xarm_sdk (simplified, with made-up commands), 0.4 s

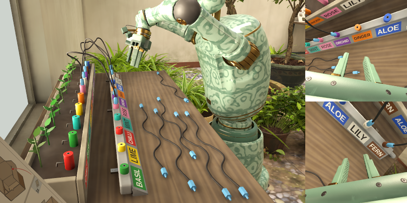R 546 -141 114, 29 -3 -96, 78 -57 25, 36. L 557 75 149, 31 26 -92, -42 -83 -38, 36. Base. Camera 689 1225 437, -17 -91 -37, -98 18 1
right.set_servo_cartesian([546.0, -141.1, 114.0, 165.1, -8.4, 56.0])
right.set_gripper_position(281)
left.set_servo_cartesian([557.3, 74.7, 149.4, -157.6, -8.2, -30.4])
left.set_gripper_position(281)
base.move(0.0, 0.0, 0.0)

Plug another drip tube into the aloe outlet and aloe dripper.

right.set_servo_cartesian([510.7, -162.1, 107.9, 166.1, 4.9, 64.0])
left.set_servo_cartesian([513.0, 94.3, 135.5, -158.7, 6.3, -41.3])
